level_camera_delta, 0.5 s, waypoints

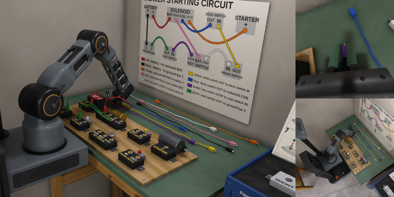R -168 571 1533, -41 49 76, 88 -1 48, 12. Base. Camera 1448, 2 35 94, 100 -4 0

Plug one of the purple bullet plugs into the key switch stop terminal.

R500371476489466492488
